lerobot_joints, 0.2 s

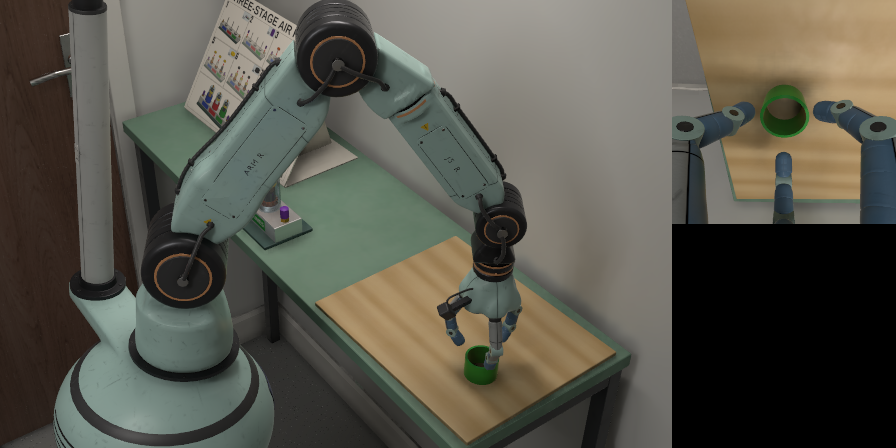R joints 31 23 115 7 36 -98, 360 -227 923, -1 0 -100, 47 88 0, 62, tips 0 -39 147, 34 19 147, -34 19 147. Torso joints 283. Base. Camera -465 -1045 1991, 45 67 -59, 83 -56 -1
{"j1.pos": 31.2, "j2.pos": 23.3, "j3.pos": 115.3, "j4.pos": 6.5, "j5.pos": 35.6, "j6.pos": -98.4, "grip.pos": 44, "thumb_x.pos": 0.0, "thumb_y.pos": -38.7, "thumb_z.pos": 146.5, "index_x.pos": 34.0, "index_y.pos": 19.4, "index_z.pos": 146.9, "middle_x.pos": -33.9, "middle_y.pos": 19.2, "middle_z.pos": 146.9, "t1.pos": 282.6, "forward.pos": 0.0, "left.pos": 0.0, "turn_left.pos": 0.0}

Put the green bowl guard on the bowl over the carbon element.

{"j1.pos": 31.0, "j2.pos": 24.9, "j3.pos": 115.7, "j4.pos": 6.8, "j5.pos": 33.6, "j6.pos": -98.5, "grip.pos": 43, "thumb_x.pos": 0.0, "thumb_y.pos": -38.4, "thumb_z.pos": 146.5, "index_x.pos": 34.0, "index_y.pos": 19.3, "index_z.pos": 147.0, "middle_x.pos": -33.8, "middle_y.pos": 19.4, "middle_z.pos": 146.4, "t1.pos": 282.5, "forward.pos": -0.1, "left.pos": 0.1, "turn_left.pos": 0.0}
